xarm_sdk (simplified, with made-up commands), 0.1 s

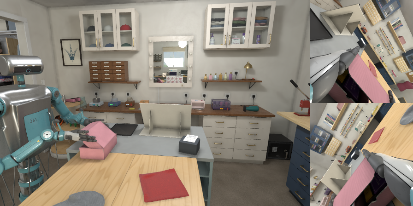R 444 29 160, 48 88 3, 85 -46 -28, 30, tips 55 104 75, 25 141 99, 9 156 98. L 445 116 158, 46 -89 4, -86 -43 29, 32, tips 55 -104 75, 27 -144 96, 8 -158 93. Base. Camera 1005 -979 585, -12 97 -22, 99 12 -1
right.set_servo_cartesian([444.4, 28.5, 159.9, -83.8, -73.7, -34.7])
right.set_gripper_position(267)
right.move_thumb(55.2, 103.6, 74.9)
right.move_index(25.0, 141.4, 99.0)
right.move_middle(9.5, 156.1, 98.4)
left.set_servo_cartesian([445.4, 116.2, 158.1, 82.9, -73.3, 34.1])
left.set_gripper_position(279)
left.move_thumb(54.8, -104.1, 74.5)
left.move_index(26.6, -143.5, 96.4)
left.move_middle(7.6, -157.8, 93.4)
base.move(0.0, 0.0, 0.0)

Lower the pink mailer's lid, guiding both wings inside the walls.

right.set_servo_cartesian([442.4, 33.4, 157.4, -82.6, -72.0, -34.4])
right.set_gripper_position(134)
right.move_thumb(56.1, 103.8, 74.9)
right.move_index(25.4, 141.3, 98.6)
right.move_middle(1.9, 147.6, 108.0)
left.set_servo_cartesian([444.8, 113.4, 156.8, 82.2, -72.1, 33.7])
left.set_gripper_position(252)
left.move_thumb(54.4, -104.1, 75.3)
left.move_index(25.7, -142.7, 97.3)
left.move_middle(1.0, -151.7, 101.9)
